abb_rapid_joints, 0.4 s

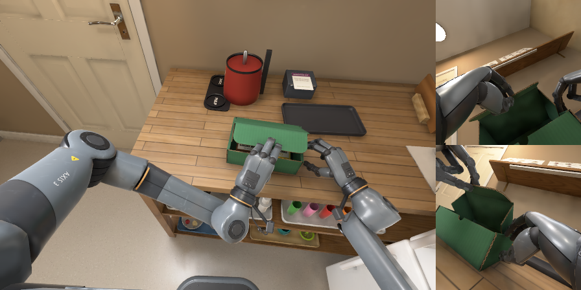R joints -23 35 -9 104 -21 24 61, 502 -266 63, 66 47 -59, 61 12 78, 35, tips 17 21 124, 26 73 125, 6 73 125, -13 40 66. L joints 62 24 -111 95 -65 -92 128, 457 -134 151, 87 -45 -21, -17 11 -98, 0, tips 18 -42 121, 25 -58 124, 6 -60 124, -13 -42 57. Torso joints 644. Base. Head 2 52. Camera 124 3 592, 61 2 -79, 3 -100 0
T_ROB_R: MoveAbsJ [-23.2,34.8,-8.7,104.0,-21.0,23.5,60.6], vmax, fine, tool0;
T_ROB_R: g_MoveTo 35.1;
T_ROB_R: Set_thumb [17.0,21.1,123.9];
T_ROB_R: Set_index [25.9,72.7,124.5];
T_ROB_R: Set_middle [5.6,72.7,124.7];
T_ROB_R: Set_ring [-13.1,40.0,66.5];
T_ROB_L: MoveAbsJ [62.3,24.0,-111.2,95.1,-64.9,-91.9,128.4], vmax, fine, tool0;
T_ROB_L: g_MoveTo 0.3;
T_ROB_L: Set_thumb [17.7,-42.1,120.5];
T_ROB_L: Set_index [24.5,-58.3,123.6];
T_ROB_L: Set_middle [5.6,-59.5,123.5];
T_ROB_L: Set_ring [-13.5,-41.9,57.0];
Set_torso [643.8];
Set_base [0.0,0.0,0.0];
Set_head [2.0,52.1];

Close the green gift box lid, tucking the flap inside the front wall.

T_ROB_R: MoveAbsJ [-23.2,35.1,-9.0,103.5,-21.1,23.4,60.6], vmax, fine, tool0;
T_ROB_R: g_MoveTo 20.3;
T_ROB_R: Set_thumb [17.1,21.0,123.9];
T_ROB_R: Set_index [24.9,60.1,122.0];
T_ROB_R: Set_middle [5.6,72.6,124.6];
T_ROB_R: Set_ring [-13.3,40.7,65.7];
T_ROB_L: MoveAbsJ [65.3,25.8,-108.9,97.0,-62.1,-89.0,128.2], vmax, fine, tool0;
T_ROB_L: g_MoveTo 0.0;
T_ROB_L: Set_thumb [19.8,-57.7,113.8];
T_ROB_L: Set_index [23.5,-48.9,120.4];
T_ROB_L: Set_middle [5.6,-48.8,118.7];
T_ROB_L: Set_ring [-13.3,-41.7,57.3];
